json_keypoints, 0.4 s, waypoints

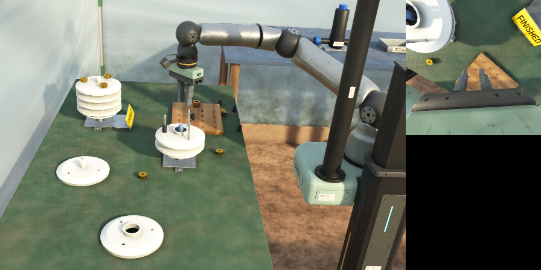R 210 578 128, 0 0 -100, 71 70 0, 26. Base. Camera -1235 608 774, 88 -6 -47, -3 -100 6
{"arm": {"points": [210.8, 578.0, 247.5, 193.8, 561.9, 127.6, 226.7, 594.4, 127.5]}, "base": [0.0, 0.0, 0.000]}

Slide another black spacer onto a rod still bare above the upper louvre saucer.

{"arm": {"points": [301.7, 545.3, 185.5, 293.3, 523.4, 65.6, 309.1, 566.9, 65.4]}, "base": [-0.1, 0.0, 0.000]}
